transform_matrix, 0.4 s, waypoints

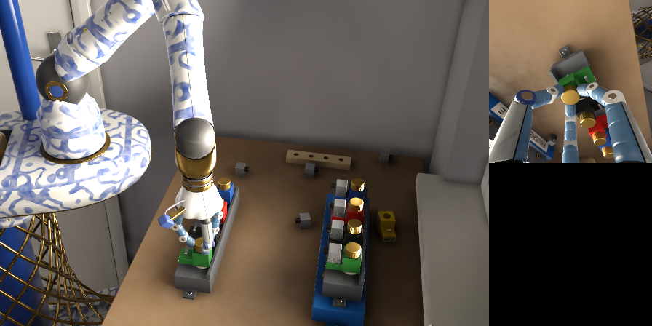R 330 -305 919, 1 0 -100, -23 97 0, 24, tips 0 -20 147, 18 10 147, -17 10 146. Base. Camera 301 -1218 1758, 10 81 -58, 99 -13 0
matrix: -0.972 -0.233 0.009 0.330 -0.233 0.973 0.003 -0.305 -0.009 0.000 -1.000 0.919; gripper: 0.024; thumb: 0.000 -0.020 0.147; index: 0.018 0.010 0.147; middle: -0.017 0.010 0.146
base: 0.000 0.000 0.000

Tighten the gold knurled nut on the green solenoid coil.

matrix: -0.808 -0.589 0.008 0.330 -0.589 0.808 0.011 -0.304 -0.013 0.004 -1.000 0.919; gripper: 0.031; thumb: 0.000 -0.023 0.146; index: 0.021 0.012 0.146; middle: -0.021 0.012 0.146
